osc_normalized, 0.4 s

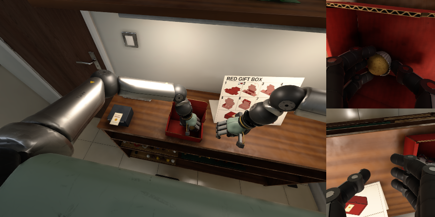R 426 -242 133, 9 13 -99, 1 99 14, 31, tips 0 -25 145, 23 24 147, 0 24 147, -23 24 147. L 488 -92 33, 11 -33 -94, 4 94 -32, 35, tips 0 24 144, 23 -16 145, 0 -29 147, -23 -18 146. Base. Head 11 55. Camera 126 12 707, 56 11 -82, 19 -98 0

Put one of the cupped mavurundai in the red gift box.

[0.000, 0.000, 0.000, 0.000, 0.000, 0.000, 0.50, 0.000, 0.000, 0.000, 0.000, 0.000, 0.000, 0.000, 0.000, 0.000, 0.000, 0.000, 0.000, -0.002, 0.000, 0.017, 0.000, 0.000, 0.000, 0.32, 0.000, 0.048, 0.005, 0.000, -0.043, 0.000, 0.000, -0.037, -0.005, 0.000, -0.043, 0.000, 0.000, 0.000, 0.000, 0.000, 0.000]
